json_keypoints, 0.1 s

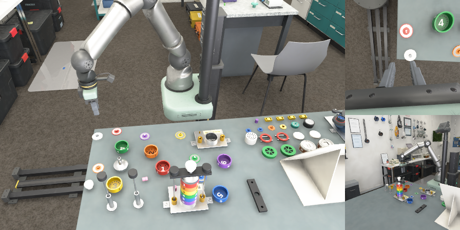R 430 330 133, -1 -1 -100, -14 99 -1, 30. Camera 188 1133 789, -7 -74 -66, -100 10 0
{"arm": {"points": [430.2, 331.3, 253.4, 433.1, 305.7, 133.5, 425.9, 355.2, 133.2]}}

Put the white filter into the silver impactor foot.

{"arm": {"points": [442.9, 350.7, 208.4, 447.3, 325.9, 88.4, 438.8, 375.2, 88.3]}}
